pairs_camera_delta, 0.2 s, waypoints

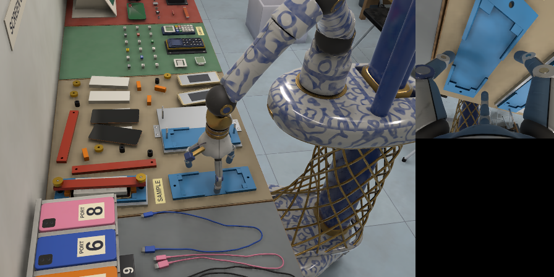R 11 88 1200, -8 71 70, -20 -70 68, 116, tips 0 -66 146, 57 33 147, -57 33 147. Base. Camera 892, 7 -75 -66

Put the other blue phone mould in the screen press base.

position x=-1 y=+7 z=+6 rotation rx=+0.0 ry=-0.1 rz=+0.0 grip=+1 thumb thumb_x=+0 thumb_y=+0 thumb_z=+0 index index_x=+0 index_y=+0 index_z=+0 middle middle_x=+0 middle_y=+0 middle_z=+0 | base forward=+0 left=+0 turn_left=+0.0
